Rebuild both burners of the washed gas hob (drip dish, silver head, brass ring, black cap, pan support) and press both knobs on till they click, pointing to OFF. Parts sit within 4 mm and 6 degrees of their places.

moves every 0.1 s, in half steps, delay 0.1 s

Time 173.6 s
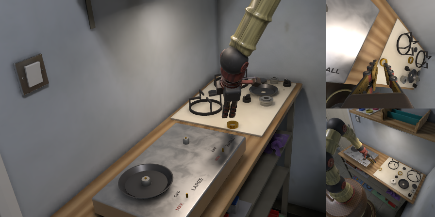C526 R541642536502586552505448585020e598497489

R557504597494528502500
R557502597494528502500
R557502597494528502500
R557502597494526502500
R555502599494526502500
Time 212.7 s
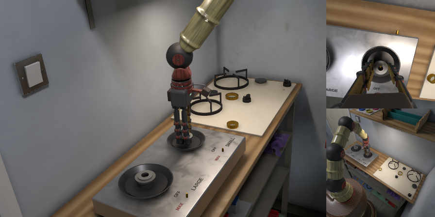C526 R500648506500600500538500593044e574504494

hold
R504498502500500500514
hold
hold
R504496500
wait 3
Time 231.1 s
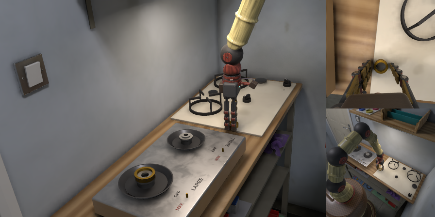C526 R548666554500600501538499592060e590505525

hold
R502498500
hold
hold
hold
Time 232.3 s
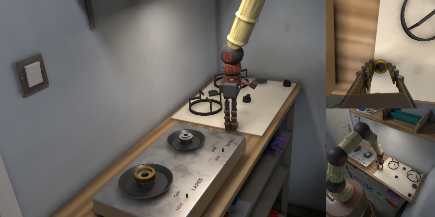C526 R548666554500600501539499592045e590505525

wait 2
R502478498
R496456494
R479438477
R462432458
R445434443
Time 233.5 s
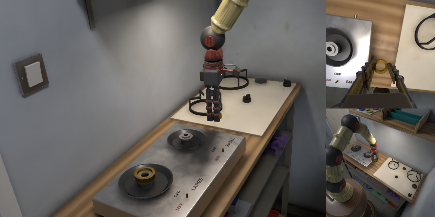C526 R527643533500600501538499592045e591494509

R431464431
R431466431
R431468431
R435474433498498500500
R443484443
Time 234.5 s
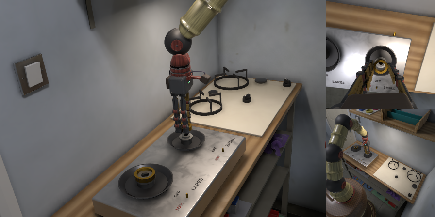C526 R500637505500600500538500593045e579499493

hold
hold
R502508500
R504518500
R504522500
R502518502
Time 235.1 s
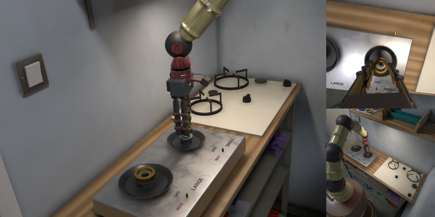C526 R500640505500600500538500593045e578501494

R504514502
R506508500
R504502500
hold
hold
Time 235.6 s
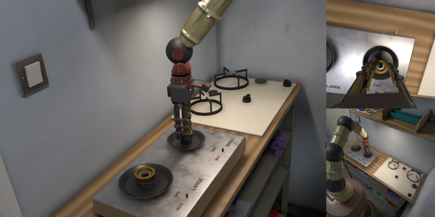C526 R500644506500600500538500592045e576503494

R502496500500500500513
hold
hold
R504496500
hold
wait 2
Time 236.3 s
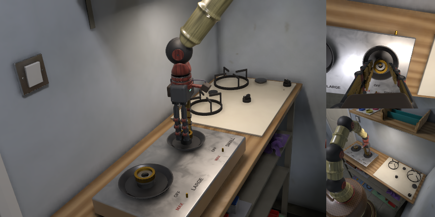C526 R500644506500600500538500593055e576503494

hold
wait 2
R504474502
R508452508
R523442531
R543450558
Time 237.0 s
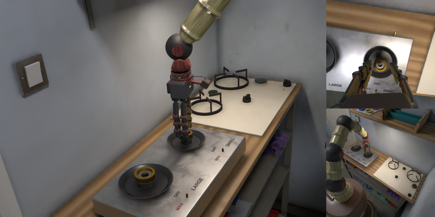C526 R500639506500600500538500592058e578500494

R556466581
R562484591500500500516
R564498593
R564502591
R566504591
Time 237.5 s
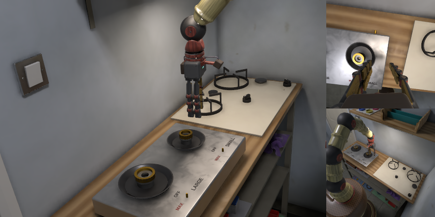C526 R514633527499600500538500593058e588493503

R568506593
R565506595
R566508593
R566508593
R566508593
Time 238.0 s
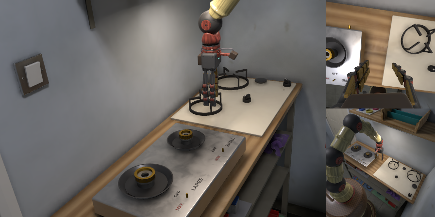C526 R530635552499600500538501593074e596492516

R566508593
R566508593
R566508593
R566506593
R564506593
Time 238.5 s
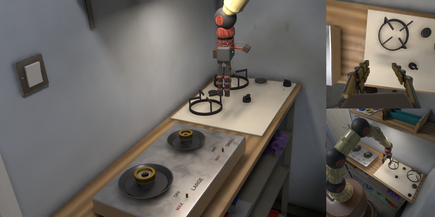C526 R547638577499600500538501593074e603494529

R564506593
R564508591
R564508593
R564508591
R564506591
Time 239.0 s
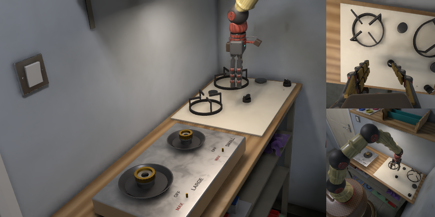C526 R564641602499600499538501593074e610498543

R564506591
R564508591
R564508589
R562508589
R562506589
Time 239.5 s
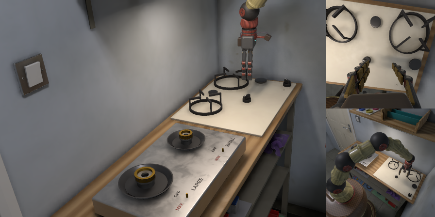C526 R581644627499600499538501593074e618506557

R562508591
R562514589500500500500
R560518585
R553524573
R541526556
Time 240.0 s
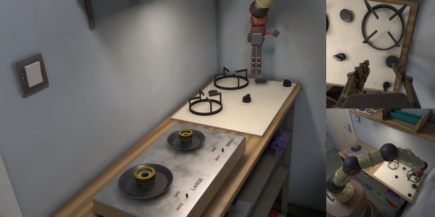C526 R597648652499600498538502593074e626519571

R523526529
R508522510
R500512498
hold
hold
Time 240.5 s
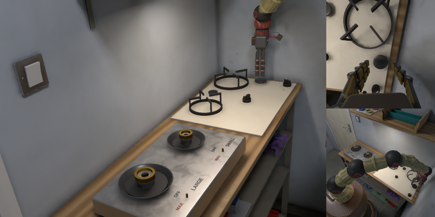C526 R603655660499600499538501593074e628527577

hold
hold
R500498496
R498496494
R498496494
hold
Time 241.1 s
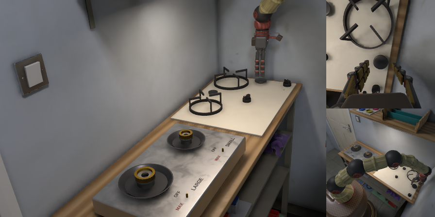C526 R603655660500600499538501593074e628527577

Re494500510
hold
R500500496
R500512498
R502526498502500500500
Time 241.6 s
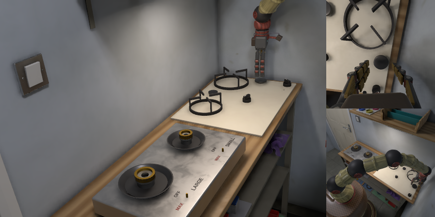C526 R603655660500600499538501593074e628526577

R502536498
R502534498
R500524498
R500514498
hold
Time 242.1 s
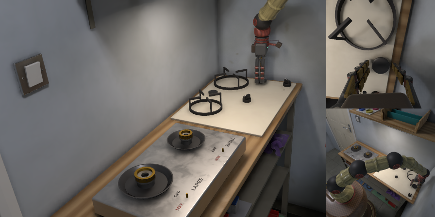C526 R603664660500600500538500593074e627532579

hold
R502496496502500498480
hold
R500496496500500500500
hold
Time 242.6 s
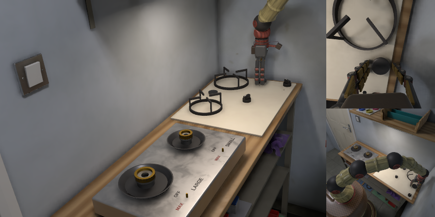C526 R603665660500600501538499593074e627532579

hold
hold
hold
hold
hold
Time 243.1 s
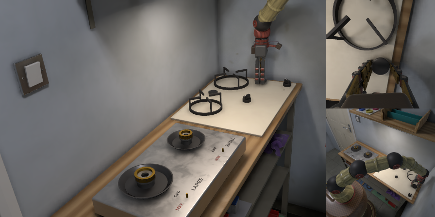C526 R603665660500600500538500593059e627532579

R500496498500500500493
R500496498500500500504
hold
hold
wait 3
R498474494
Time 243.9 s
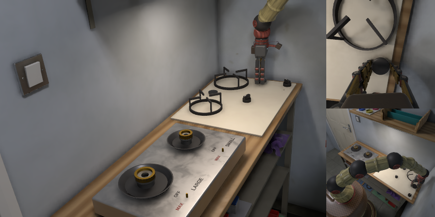C526 R603665660500600500538500593058e627532579

R493452486
R476436461
R459440430
R446450413
R440462409
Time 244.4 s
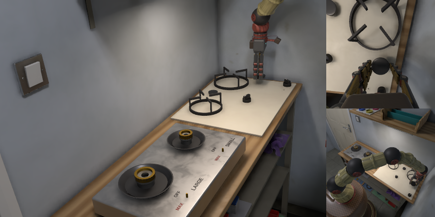C526 R598655653500600501538499593058e625521573

R438476407
R438480407
R441484405
R441482405
R439482403
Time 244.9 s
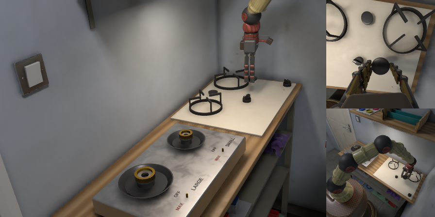C526 R582649628500600501538499592058e617508559

R439482403
R439484405
R439484405
R441484405
R439484405
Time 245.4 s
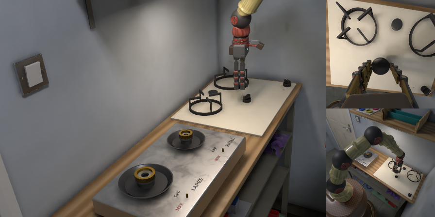C526 R565646603501600501538499593058e609500545

R439484405
R439484405
R439484405
R441484405
R440484407
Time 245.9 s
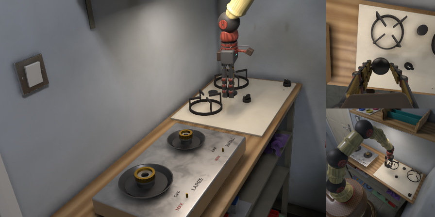C526 R549642578500600501538499592058e601495530

R438484407
R439484405
R440484407
R440484407
R440484407
